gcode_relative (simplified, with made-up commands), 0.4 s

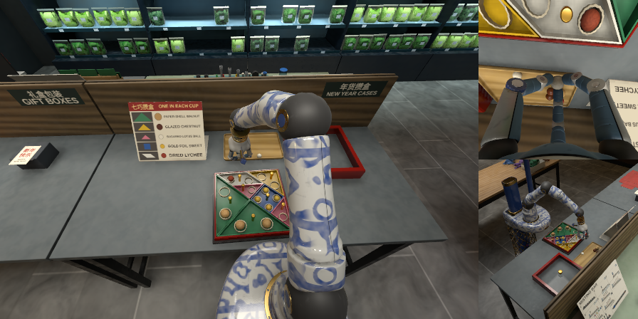R 609 119 91, 22 2 -97, 39 91 11, 17, tips 0 -17 145, 13 8 146, -15 8 145. Base. Camera 18 147 750, 65 -3 -76, -5 -100 0

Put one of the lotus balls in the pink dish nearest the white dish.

G91 G1 X-95.1 Y-35.1 Z-1.6 A0.1 B0.0 C26.1 S2.1
